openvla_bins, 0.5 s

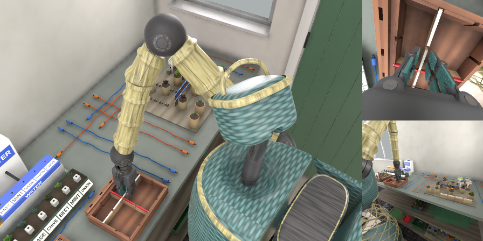R -219 284 1362, -4 71 70, 87 37 -32, 24. Base. Camera 2060, 1 -67 -75

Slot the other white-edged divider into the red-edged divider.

139 86 103 128 128 128 55 128 128 128
